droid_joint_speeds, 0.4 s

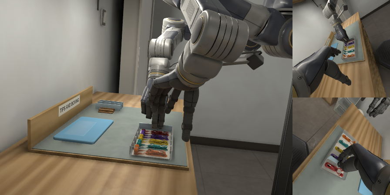R joints -4 91 -104 78 98 -53 -11, 396 143 57, 1 -24 -97, 0 97 -24, 0, tips 14 40 124, 23 53 125, 5 53 125, -10 43 56, -22 42 51. L joints 15 108 113 91 -96 -115 -164, 349 394 145, 8 -18 -98, -40 89 -20, 96, tips 15 12 123, 21 -106 124, 4 -106 125, -13 -107 122, -28 -104 102. Torso joints 505. Base. Camera 359 977 313, 9 -97 -21, -99 -11 8

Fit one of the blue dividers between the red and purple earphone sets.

[0.55, -0.27, 0.07, 0.39, -0.09, 0.60, -0.25, 1.00, 0.000, 0.000, 0.000, 0.000, 0.000, 0.000, 0.000, 0.000, 0.000, 0.000, 0.000, 0.000, 0.000, 0.000, 0.000, 0.00, 0.00, 0.00, 0.00, 0.00, 0.00, 0.00, 0.00, 0.000, 0.000, 0.000, 0.000, 0.000, 0.000, 0.000, 0.000, 0.000, 0.000, 0.000, 0.000, 0.000, 0.000, 0.000, -0.002, 0.000, 0.000, 0.000]
